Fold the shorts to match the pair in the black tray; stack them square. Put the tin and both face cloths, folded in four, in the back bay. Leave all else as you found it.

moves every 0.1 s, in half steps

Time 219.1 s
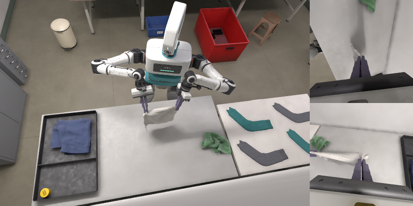C563 R501784376520582446403510480004e420750439 L552785383483591463521467408003e633752411

hold
hold
hold
hold
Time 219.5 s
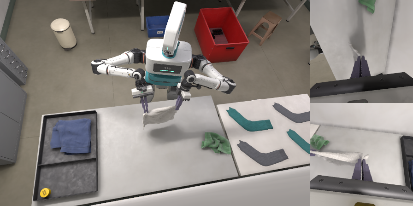C563 R501785376520581445403510479004e420750439 L552785383484592463521467408003e633751411

hold
hold
hold
hold
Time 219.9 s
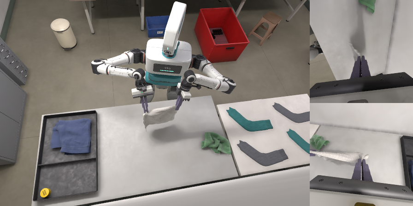C563 R501785376520581445403510479004e420750439 L552785383484592463521467408003e633751411

hold
hold
hold
hold
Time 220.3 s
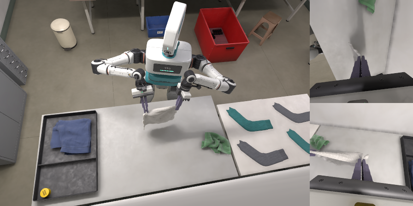C563 R501785376520581445403510479004e420750439 L552785383484592463521467408003e633751411

hold
hold
hold
hold
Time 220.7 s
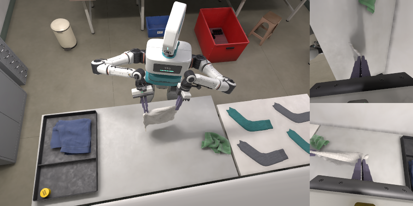C563 R501785376520581445403510479004e420750439 L552785383484592463521467408003e633751411

hold
hold
hold
hold
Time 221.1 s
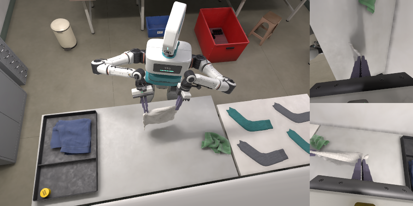C563 R501785376520581445403510479004e420750439 L552785383484592463521467408003e633751411

hold
hold
hold
hold
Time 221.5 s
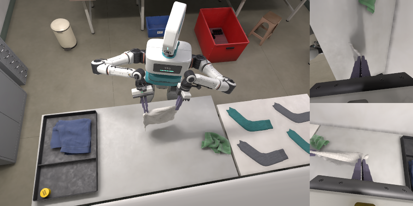C563 R501785376520581445403510479004e420750439 L552785383484592463521467408003e633751411

hold
hold
hold
hold
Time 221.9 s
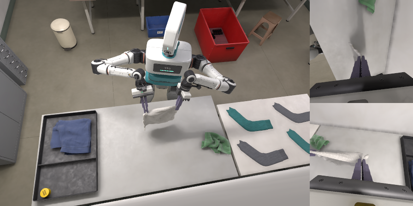C563 R501785376520581445403510479004e420750439 L552785383484592463521467408003e633751411

hold
hold
R500504497498500499500 L501504496
R499510494496500499500 L501508493
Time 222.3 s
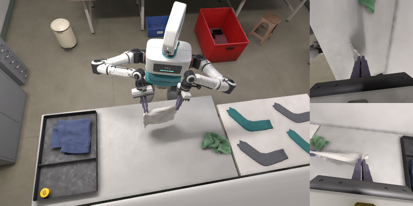C563 R501785375520581445403510480004e420750439 L552785383484592463521467408003e633751411

R500516490493498499500 L503514490
R500518487493498499500 L503518487498500499500
R501524483491500498500 L504522483
R502528478490500497500e493510505 L504524480
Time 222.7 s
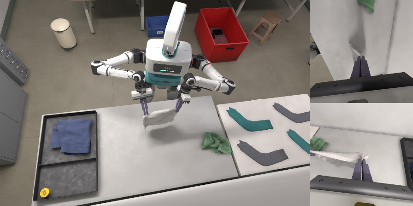C563 R501789372521578441403510479004e419753439 L553789380484592463521466408003e633753411

R502530476488498498500e492516504 L506528477500500497500
R503530474487498500500e493522499 L506530474
R503532474487500497500 L504532473
R503532471487500497500 L504532473
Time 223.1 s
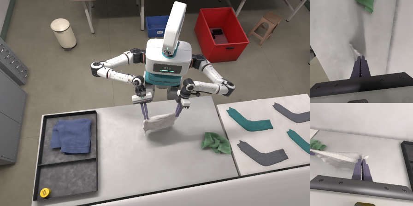C563 R502796367522572434403510478004e418757439 L554796374486592463520466408003e634757410

R503532471487498500500 L504530473
R504532473487500500500 L506530471
R504530473488500498500 L504530470
R504528470488500498500 L504530470
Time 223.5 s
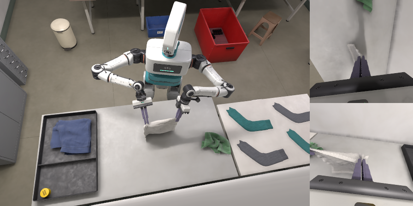C563 R503803361523565428403508477004e418763438 L555802368486592463520466408003e635761409

R503530468488500498500 L504528470502502501500
R504530470490498500500 L504528470
R504528470493498499500 L505528468
R503528468493500499500 L505528468503500500500
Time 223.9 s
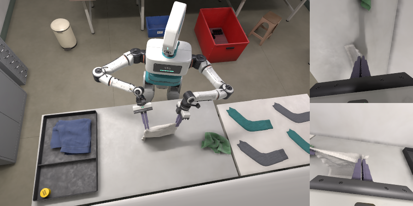C563 R504810354524560424403508476004e419768436 L556809361485592464520468408003e635765409

R503528468491500498500e508518491 L505528468
R504528467493500499500 L504528470
R504528467494500501500 L504526470500502500500
R505528468494500501500 L505526468
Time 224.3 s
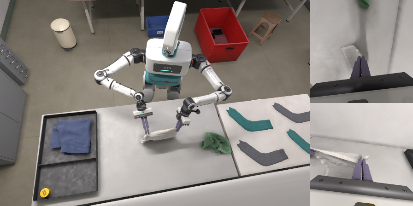C563 R505816346524556421403507476004e421773433 L557815354485593466520469407003e633768408

R504526470 L507528467
R503526468496500499500 L505528465
R504526467 L504524467
R504526467497500500500 L504524467
